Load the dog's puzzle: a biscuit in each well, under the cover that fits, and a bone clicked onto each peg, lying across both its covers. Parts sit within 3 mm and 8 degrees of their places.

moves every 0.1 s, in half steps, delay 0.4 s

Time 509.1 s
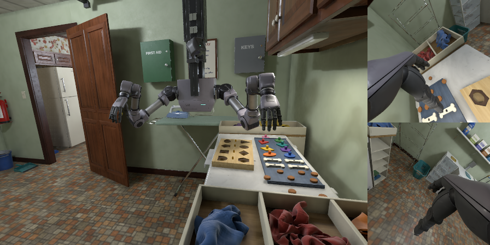C513 R398556536500600500474500403096t515488623i526605624m505606625r484606622l460602603e399575606 L587556459500600500526500597096t515512623i526395624m505394625r484394622l460398603e595569533

hold
Lm500502500
Lm500519499r501511501l500502501
Lm500544485r504542494l505524507
Li500501500m500556462r505563467l511553495
Lm500542456r504552447l512561467
Lm500519468r501524456l507540453
Lr500505478l502512465
Lm500502493r500501493l499499484
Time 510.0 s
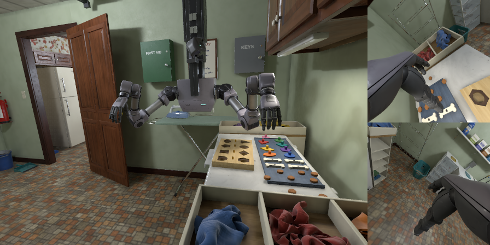C513 R398556536500600500474500403096t515488623i526605624m505606625r484606622l460602603e399575606 L587556459500600500526500597081t515512623i526395625m505437610r488436615l466424610e595569533

Lm500500495r500500495l500499494
Ll500500496
R500496500
R500492500e500492500 Le502498503
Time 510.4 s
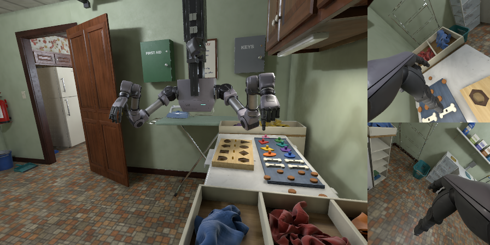C513 R398556536500600500474500403096t515488623i526605624m505606625r484606622l460602603e399575606 L587556459500600500526500597071t515512623i526396624m505457578r489461570l473463564e595569533

R500488500e499488503 L500502500e504496507
R500486500e499484503 L500502500e505494508
R500484500e501484502 Le504494509
R500480500e500480500 Le505492511
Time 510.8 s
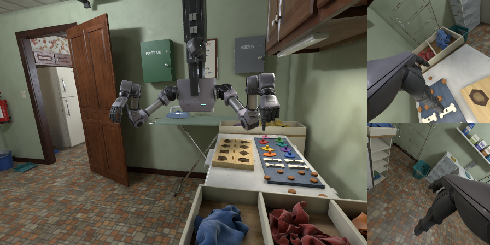C513 R398555536500600500474500403096t515488623i526605624m505606625r484606622l460602603e399574606 L587556459500600500526500597071t515512623i526396624m505456574r489460566l473463560e595569533

R500476500e500476500 Le506492513
R500472500e500472500 Le506488513
R500472500e500470500 Le507488514
R500468500e500468500 Le507486517
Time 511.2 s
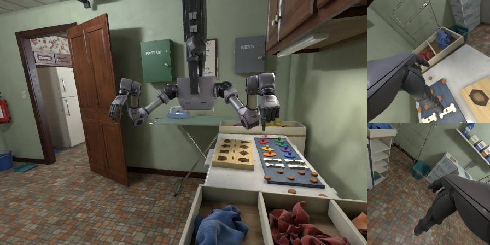C513 R397551536500600500474500403096t515488623i526605624m505606625r484606622l460602603e399570606 L587556459500600500526500597071t515512623i526396624m505456574r489460566l473463560e596568535

R500466500e500464500 L500502500e507484517
R500462500e500462500 Le506482520
R500460500e500460500 Le506482520
R500460500e500460500 Le506480520
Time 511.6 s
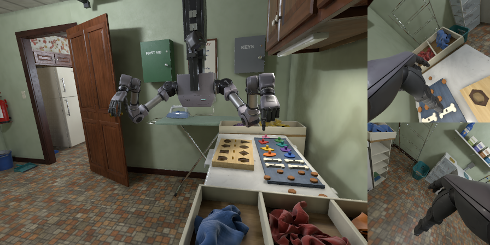C513 R398545536500600500474500403096t515488623i526605624m505606625r484606622l460602603e399563606 L587556459500600500526500597071t515512623i526396624m505456574r489460566l473463560e598565538

R500458500e500458500 Le506480520
R500456500e501458497 Le503478519
R500456500e501458497 Le503478519
R500456500e501458497 Le502478518
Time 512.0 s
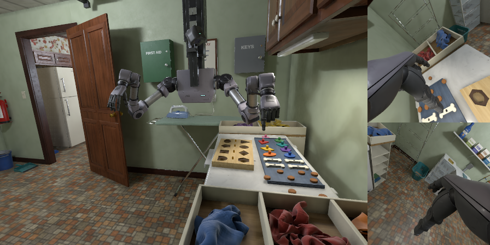C513 R397536536500600500474500403096t515488623i526605624m505606625r484606622l460602603e399554606 L587556459500600500526500597071t515512623i526396624m505456574r489460566l473463560e599561542

R500454500e499456496 Le502476518
R500456500e501458497 Le502476518
R500460500e501460497 Le502476518
R500460500e502460499 Le499476517
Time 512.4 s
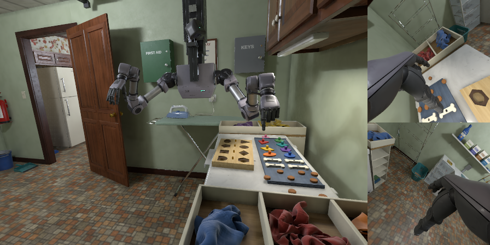C513 R398526536500600500474500403096t515488623i526605624m505606625r484606622l460602603e399545606 L587556459500600500526500597071t515512623i526396624m505456574r489460566l473463560e600556547

R500458500e500458500 Le499474517
R500458500e500460500 Le498474516
R500458500e500458500 Le498472516
R500460500e501460502 Le498472516
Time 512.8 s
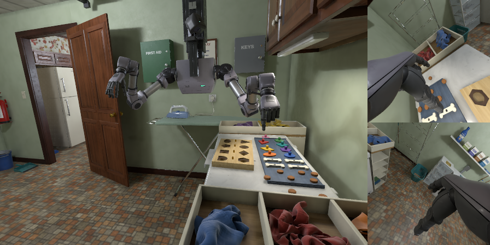C513 R397516536500600500474500403096t515488623i526605624m505606625r484606622l460602603e399536605 L587556459500600500526500597071t515512623i526396624m505456574r489460566l473463560e600550550

R500464500e501462504 Le498472516
R500466500e499462506 Le497470514
R500468500e500464507 L500500500e497472514
R500470500e499466506 Le496474512
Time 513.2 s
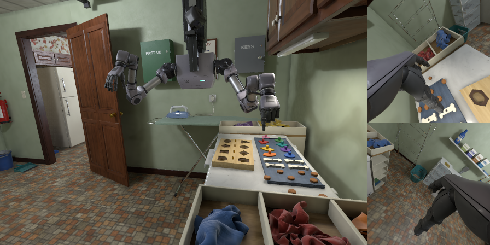C513 R397507536500600500474500403096t515488623i526605624m505606625r484606622l460602603e399527605 L586556459500600500526500597071t515512623i526396624m505456574r489460566l473463560e599544554

R500474500e499472503 Le497478509
R500476500e500476500 Le497482507
R500478500e500478500 L500498500e499484506
R500482500e500482500 Le498486504
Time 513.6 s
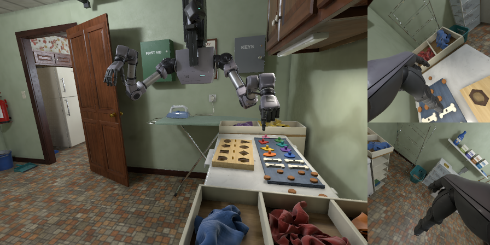C513 R397500536500600500474500403096t515488623i526605624m505606625r484606622l460602603e399519606 L587556459500600500526500597071t515512623i526396624m505456574r489460566l473463560e599538557

R500486500e500486500
R500488500e500490500
R500492500
L500498500
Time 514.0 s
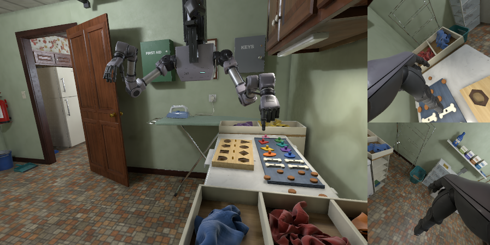C513 R398495536500600500474500403096t515488623i526605624m505606625r484606622l460602603e399514607 L586556459500600500526500597071t515512623i526396624m505456574r489460566l473463560e598534558

hold
hold
L494516506500502500500t500499500i500504501
L487540516500504500500t500496501i499509501
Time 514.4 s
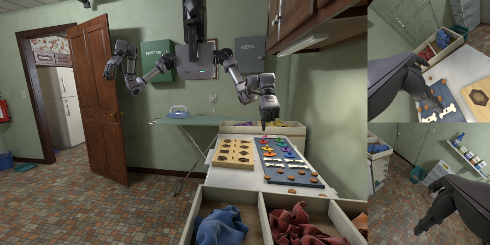C513 R398494536500600500474500403096t515488623i526605624m505606625r484606622l460602603e399512606 L586556459500600500526500597071t515512623i526396624m505456574r489460566l473463560e598533558

L473570532498506501500t500493501i499511501
L465592545496508501500t500490501i499511500
L464602555497508499500t500489501i499510500
L466596558498506501500t500489500i499511500
L474574548498506501500t500489500i500506500
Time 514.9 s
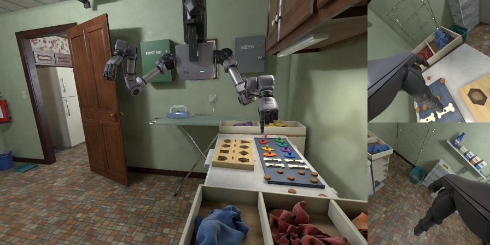C513 R398494536500600500474500403096t515488623i526605624m505606625r484606622l460602603e399512606 L584562461500600500528500596065t515510624i525402626m505456574r489460566l473463560e596537564

L484548534498504501500t500489500i500505500
L493520514t500494500i499507500r500500499
L498506504t501478498i498525496m500500497r500500497l500500498
Lt500501500i500501500m500501500r500500499l500499500
